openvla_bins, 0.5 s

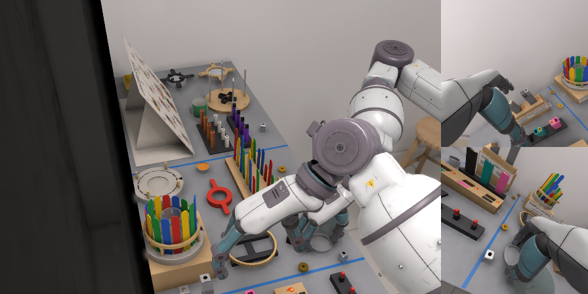R 260 243 1253, 0 79 61, -96 16 -21, 53, tips 21 20 153, 30 94 154, 6 94 154. L 68 182 823, 1 79 61, 96 -17 21, 119, tips 22 14 152, 30 -130 154, 6 -130 154. Base. Camera 975, -1 -79 -61

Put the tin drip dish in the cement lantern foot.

128 108 112 128 128 128 81 128 129 128 128 127 128 128 127 128 128 128 128 128 128 128 255 128 128 128 128 128 128 128 128 128 128 128 128
